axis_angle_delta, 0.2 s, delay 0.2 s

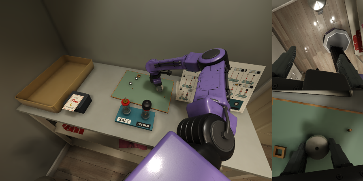R 414 -579 32, -23 -25 -94, -75 66 0, 49. L 364 434 458, 0 0 -100, 0 -100 0, 94. Base. Head -43 50. Camera 106 -53 681, 47 -45 -76, -69 -73 0

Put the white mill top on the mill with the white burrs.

right position: 0.0 0.4 2.7; rotation: 0.10 0.16 0.98 0.3; gripper: 3.9
left position: 0.0 0.0 0.0
base: 0.0 0.0 0.0
